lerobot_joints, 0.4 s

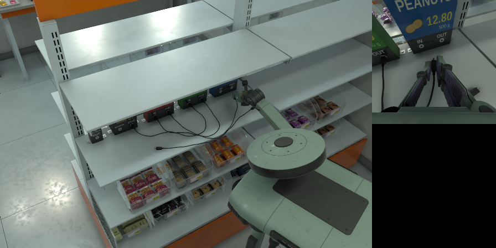R joints 106 96 -67 95 -105 61 32, 654 -540 74, 69 -44 -57, -58 -81 -9, 12. Torso joints 599. Base. Camera -132 809 1251, 48 -57 -67, -76 -65 1
{"j1.pos": 105.9, "j2.pos": 95.6, "j3.pos": -67.4, "j4.pos": 95.3, "j5.pos": -104.5, "j6.pos": 61.3, "j7.pos": 32.0, "grip.pos": 10, "t1.pos": 599.2, "forward.pos": 0.0, "left.pos": 0.0, "turn_left.pos": 0.0}

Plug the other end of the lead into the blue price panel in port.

{"j1.pos": 98.8, "j2.pos": 89.9, "j3.pos": -63.7, "j4.pos": 80.0, "j5.pos": -87.0, "j6.pos": 61.5, "j7.pos": 5.4, "grip.pos": 0, "t1.pos": 599.3, "forward.pos": 0.0, "left.pos": 0.0, "turn_left.pos": 0.0}
